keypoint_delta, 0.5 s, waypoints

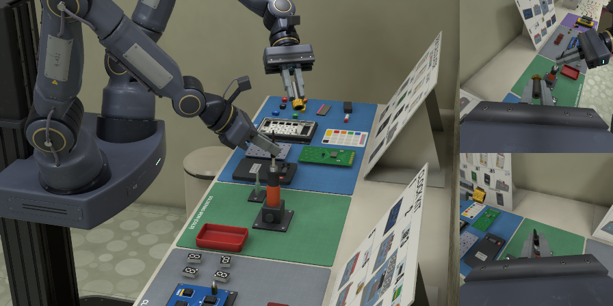R 76 693 1478, 78 61 16, 20 0 -98, 10. L 134 629 1625, 13 62 -78, -99 0 -16, 14. Base. Camera 1675, -1 43 90, 100 2 0

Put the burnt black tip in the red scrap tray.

R491461493495510487490510506 L500500500513500502486500498 B500500500
